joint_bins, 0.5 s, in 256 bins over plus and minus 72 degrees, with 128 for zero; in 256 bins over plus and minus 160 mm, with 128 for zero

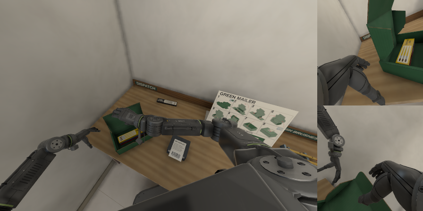R joints 41 31 -73 117 -11 -31 52, 471 84 282, 52 48 -71, 38 62 69, 61, tips 12 2 104, 17 76 105, 3 76 106, -10 76 102, -23 78 91. L joints 13 52 -28 91 77 -42 -12, 499 277 114, -4 -30 -95, -92 38 -8, 81, tips 12 10 103, 18 -89 104, 3 -89 105, -11 -90 102, -24 -88 86. Torso joints 865. Base. Head -16 49. Camera 130 -20 732, 63 -18 -75, -28 -96 0

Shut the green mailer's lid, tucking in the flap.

127 128 128 128 128 128 128 194 128 128 128 128 128 128 128 128 128 128 128 128 128 128 128 155 110 126 77 153 91 67 255 128 128 128 128 128 128 128 128 128 128 128 128 128 128 128 128 128 128 128 128 128
